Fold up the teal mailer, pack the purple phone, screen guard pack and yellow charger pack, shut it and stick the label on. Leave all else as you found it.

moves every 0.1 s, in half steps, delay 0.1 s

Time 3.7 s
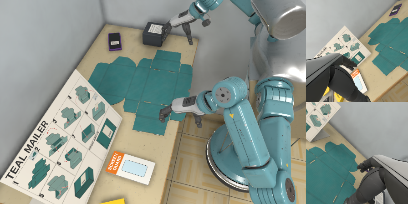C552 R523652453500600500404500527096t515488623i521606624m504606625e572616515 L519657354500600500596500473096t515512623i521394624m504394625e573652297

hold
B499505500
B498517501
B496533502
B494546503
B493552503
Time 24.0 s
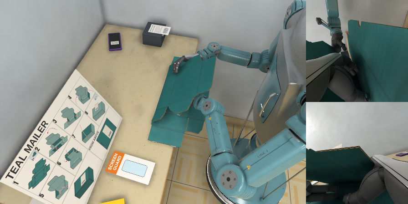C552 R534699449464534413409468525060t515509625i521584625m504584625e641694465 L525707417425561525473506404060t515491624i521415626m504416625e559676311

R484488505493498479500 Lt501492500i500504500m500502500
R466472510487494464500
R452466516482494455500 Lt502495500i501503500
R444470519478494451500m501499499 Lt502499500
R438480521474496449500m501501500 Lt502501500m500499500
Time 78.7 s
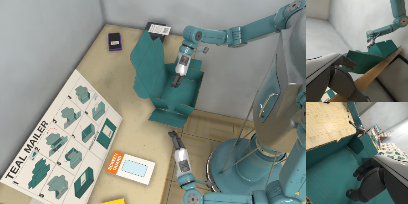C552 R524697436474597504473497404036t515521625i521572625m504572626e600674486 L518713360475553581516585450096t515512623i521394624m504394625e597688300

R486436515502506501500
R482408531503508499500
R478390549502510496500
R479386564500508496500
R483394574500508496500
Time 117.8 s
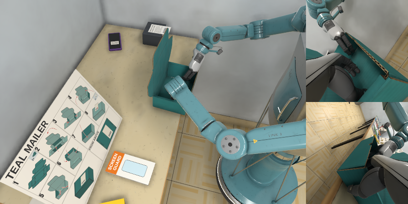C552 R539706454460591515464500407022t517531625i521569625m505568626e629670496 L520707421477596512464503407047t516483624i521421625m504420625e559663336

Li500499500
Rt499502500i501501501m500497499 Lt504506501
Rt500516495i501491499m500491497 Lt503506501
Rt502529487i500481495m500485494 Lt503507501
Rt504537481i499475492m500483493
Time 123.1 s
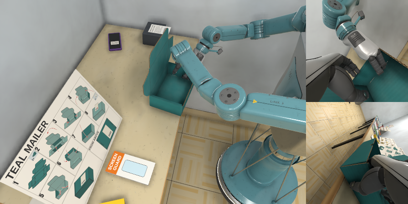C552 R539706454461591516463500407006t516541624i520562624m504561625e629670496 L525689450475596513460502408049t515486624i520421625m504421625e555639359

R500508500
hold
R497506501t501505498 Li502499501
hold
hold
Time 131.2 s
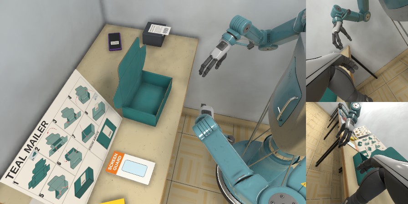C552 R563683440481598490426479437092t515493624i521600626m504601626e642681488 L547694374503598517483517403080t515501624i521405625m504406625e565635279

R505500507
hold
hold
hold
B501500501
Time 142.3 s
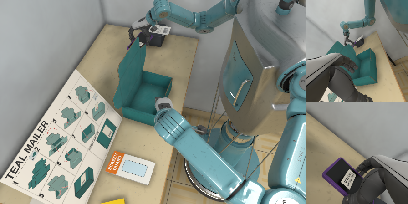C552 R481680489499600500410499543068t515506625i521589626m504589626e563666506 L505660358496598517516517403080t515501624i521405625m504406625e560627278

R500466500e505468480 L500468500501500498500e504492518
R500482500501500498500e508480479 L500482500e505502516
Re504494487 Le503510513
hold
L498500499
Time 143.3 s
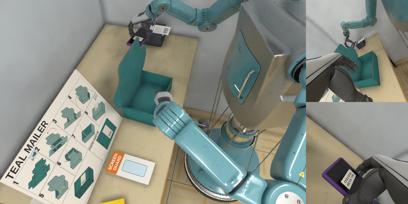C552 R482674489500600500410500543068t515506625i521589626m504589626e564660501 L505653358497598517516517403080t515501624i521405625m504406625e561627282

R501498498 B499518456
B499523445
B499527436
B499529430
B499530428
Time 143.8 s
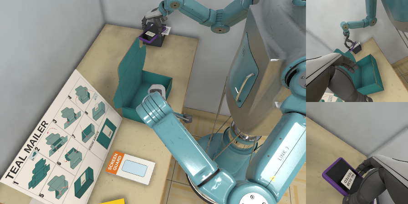C552 R500674500500600500419500558068t515506625i521589626m504589626e583660497 L499653366500598517499517402080t515501624i521405625m504406625e541627282

B499530429
B499528433
B499524440
B499520451
B500515463
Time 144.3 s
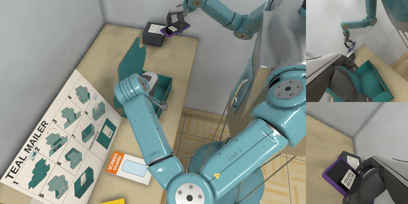C552 R529673508500600500436500577068t515506625i521589626m504589626e608660485 L494653380505598517474517405080t515501624i521405625m504406625e513627288

B500510477
hold
hold
hold
hold
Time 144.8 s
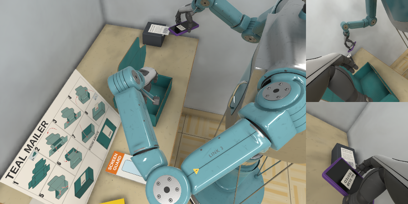C552 R537673510500600500442500582068t515506625i521589626m504589626e615660480 L493653384506598516466517407080t515501624i521405625m504406625e505627291

hold
R484502452499490502500
R468506403497478501500
R456506382497474501500
R450504386497476501500
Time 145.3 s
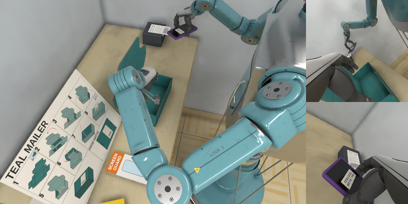C552 R534674500500600499436500577068t515506625i521589626m504589626e613662477 L493653384506598516467517407080t515501624i521405625m504406625e505627291

R446506388497478501500
R444506389499478502500
R441506390499478502500
R441506390499480502500
R440508392499480502500
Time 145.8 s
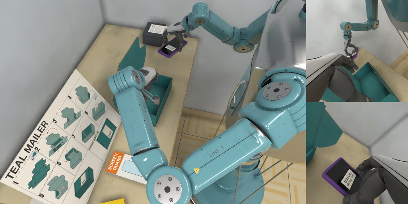C552 R520676470499600498422500562068t515506625i521589626m504589626e601666467 L493653384506598516466517407080t515501624i521405625m504406625e505627291

R440510392499480502500e444498461
R441512390500480500500e440482486
R442514388500482500500e435466505
R445518390500482500500e436468493
R452524391500482500500e446482464
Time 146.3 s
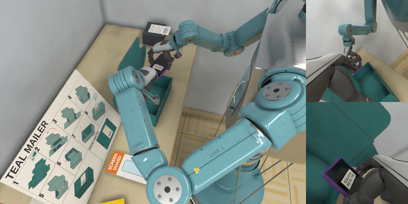C552 R504679441499600499412500548068t515506625i521589626m504589626e584663461 L493653384506598516466517407080t515501624i521405625m504406625e505627291

R458530387500482500500e457494443
R466532394501482498500
R482522433500488500500
R495508475
hold
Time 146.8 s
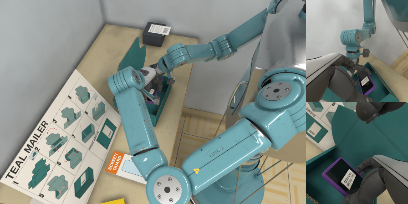C552 R494686415500600500406500534068t515506625i521589626m504589626e573660449 L493653384506598516467517407080t515501624i521405625m504406625e505627291

hold
R499498502500500500500
hold
R497502501
R496510500500498500500
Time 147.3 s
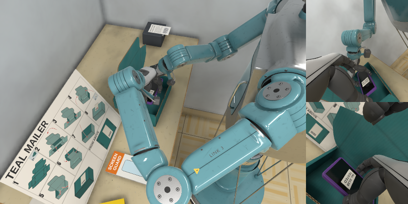C552 R494686415500600500406500534068t515506625i521589626m504589626e573660448 L493653384506598516467517407080t515501624i521405625m504406625e505627291

R493530501
R495556502
R497572501
R497576501i499487500m501493499
R497564501
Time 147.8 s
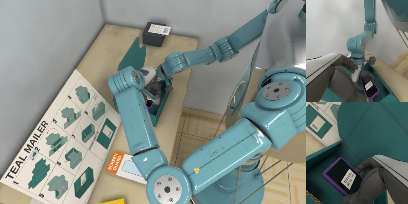C552 R492697415500600500406500533068t515506625i521589626m504589626e576662448 L493653384506598516467517407080t515501624i521405625m504406625e505627291

R500544500
R500522500
R500508500
hold
hold
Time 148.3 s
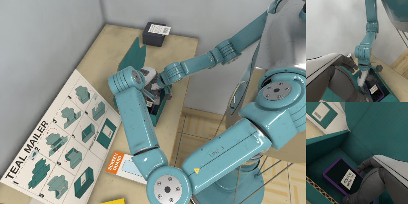C552 R492707416500600500406500533068t515506625i521588626m505589625e578663446 L493653384506598516466517407080t515501624i521405625m504406625e505627291

R500502500t500510500i500494500m500497500
Rt500501500i500500501m500500501
Rt500499500i500501500m500501500
Rt500499500i500502500m500502500
Rt500498500i500502500m500503500
Rt500498500i500503500m500504500
Rt500494500i500505500m500506500
R500502500t500495500m500507500
Rt500497500i500502499m500507500
hold
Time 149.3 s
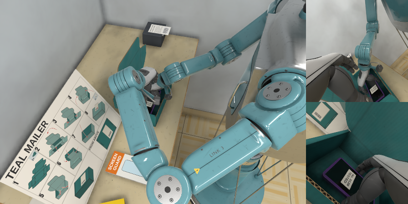C552 R492707415500600500406500533082t515498624i521595626m504595625e578663446 L493653384506598516467517407080t515501624i521405625m504406625e505627291

hold
Rm499502501
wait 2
R502464501m500501500e492492512 L487534464497500501500t500505500i500495500m500495500
R504426500e484486514 L471566428492498503500t500510499i500493500m500489500
R504404497m500498500e479484512 L465580409490498502500t500511499i500493500m500488500
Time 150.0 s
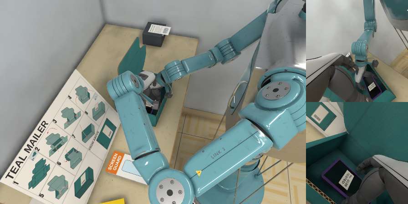C552 R492702416500600500406500533083t515498624i521595625m504598626e577663447 L491658379505599515467516407085t515503624i521403625m504404625e506627289

R508408506 L466580411492500503500t500507499i500493499
R528438552502494505500m500498500 L465582413491500504500
R551470599504488511500 L465580413489498504500
R563488625504486513500 L468580412489498504500
R564488628504484515500e605490617 L468580412489498504500
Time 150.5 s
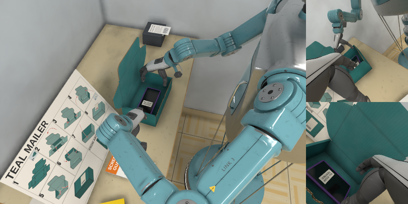C552 R500686429494600501404494528082t515498624i521595625m504596625e581662458 L482679355503600507468508406096t515512623i521394624m504393625e515627277

R563488625504484515500e613474614 L466582411489498504500
R560490617504486513500e609462599 L470574418489498504500
R537494574503492508500 L481546448
R513498527 L492518480
hold
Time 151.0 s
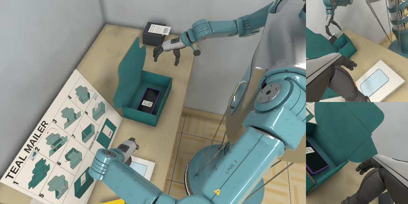C552 R513684455482598503403482517082t515498624i521595625m504596625e607656484 L475696337500600500469500405096t515512623i521394624m504393625e518628274

hold
R499500502
hold
R500500500 L500498500
L499498502
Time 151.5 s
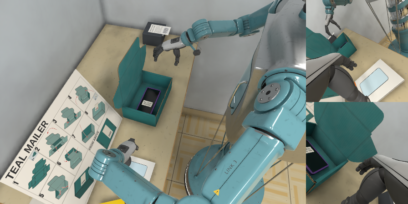C552 R512684455483598503403483517082t515498624i521595625m504596625e608656484 L475696336500600500469500405096t515512623i521394624m504393625e518628274

hold
hold
hold
L502538501
L502572501
L502566501
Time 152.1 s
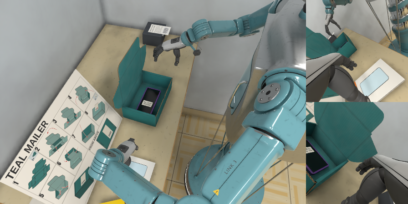C552 R513684455483598503403483517082t515498624i521595625m504596625e608656484 L475699337500600500469500405096t515512623i521394624m504393625e518630275

L501538498
hold
L500504500
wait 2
Lt500495501i500505501m500506500
Lt500489501i500511501m500512500
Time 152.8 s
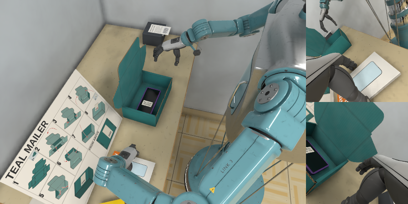C552 R513684455483598503403483517082t515498624i521595625m504596625e608656484 L475708337500600500469500405096t515512623i521394624m504393625e518634278

Lt500488501i500512501m500513500
Lt500487500i500512500m500513500
L499502497t500496501i500502501m500500501
Lt500489502i499505502m500500501
Lt500482502i499511502m500503501
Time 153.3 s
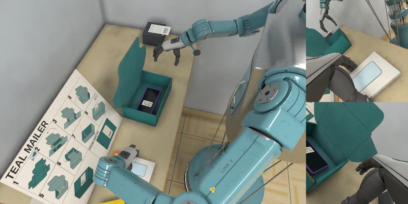C552 R513684455483598503403483517082t515498624i521595625m504596625e608656484 L475708337500600500469500405084t515503624i521404625m504403625e518634278

Lt500481501i499513501m500505500
Lt501482501i500514501m500506500
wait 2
L500478500
L502452501498498499500
L513426513498480499500
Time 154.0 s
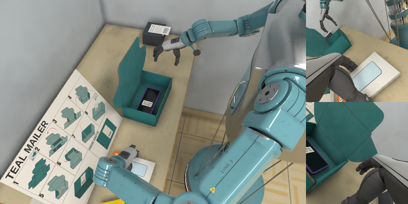C552 R513684455483598503403483517082t515498624i521595625m504596625e608656484 L475707337500600500469500405082t515501625i521404626m504403625e518634278

L530414526499462497500e516436450
L537410538499454497500
L535416551499450497500
L530424564499450497500
L527432572499450497500
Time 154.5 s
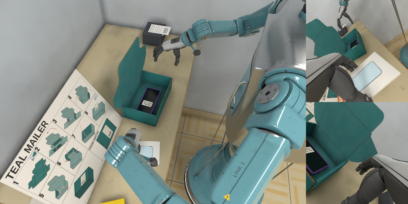C552 R513684455483598503403483517082t515498624i521595625m504596625e608656484 L482686344501600498500498400082t515501625i521404626m504403625e521620268

L523442579499448497500
L521452589501448498500
L517464596500450500500
L513476598500450500500
L512490602501450503500
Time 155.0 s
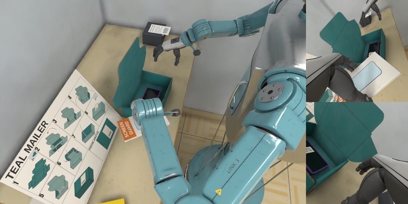C552 R513684455483598503403483517082t515498624i521595625m504596625e607656484 L488672366503600498544497410082t515501625i521404626m504403625e515625275

L513500605501450503500
L513512605499452502500
L513526605499454502500
L514540601501456503500
L514550597500456504500
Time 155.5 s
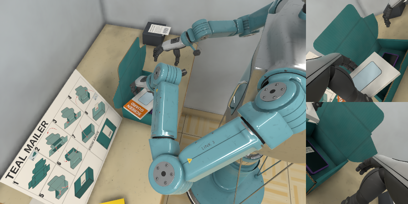C552 R513684455483598503403483517082t515498624i521595625m504596625e607656484 L491673393503600499578497437082t515501625i521404626m504403625e507643307

L514562592500458504500
L514564583501464503500e532530601
L511544550501478503500e521514560
L504520518
hold
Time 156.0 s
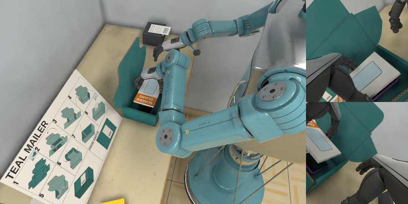C552 R513684455483598503403483517082t515498624i521595625m504596625e608656484 L494685415500600500594500466082t515501625i521404626m504403625e513652334

L499504497
hold
hold
L499502497
L497504496
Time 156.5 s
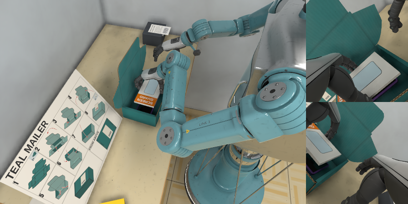C552 R513684455483598503403483517082t515498624i521595625m504596625e608656484 L495686415500600500594500467082t515501625i521404626m504403625e513653334

hold
hold
hold
L497508501
L492518503500502500500
L492538503
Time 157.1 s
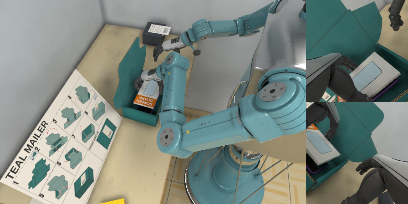C552 R513684455483598503403483517082t515498624i521595625m504596625e608656484 L494688415500600500594500467082t515501625i521404626m504403625e513653334

L495554502500502500500
L497564501
L497562501
L500548500
L500532500t502482501i499513501
